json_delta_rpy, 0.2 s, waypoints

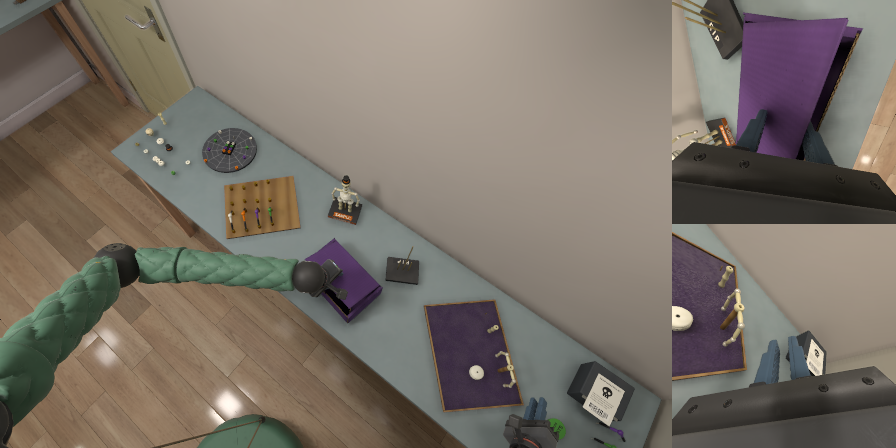R 790 -539 156, 92 1 -40, 36 -46 81, 14. L 739 104 109, 41 -7 -91, -90 16 -41, 47. Base. Camera 442 -145 1266, 35 28 -89, 62 -79 0

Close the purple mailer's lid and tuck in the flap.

{"right": {"position": {"x": 18.8, "y": -61.1, "z": -2.8}, "rotation": {"roll": -7.5, "pitch": 2.2, "yaw": 3.4}}, "left": {"position": {"x": 0.3, "y": 0.1, "z": -1.8}, "rotation": {"roll": -0.2, "pitch": 0.4, "yaw": 0.0}, "grip": 0.42}, "base": {"forward": 0.0, "left": 0.1, "turn_left": 0.0}}
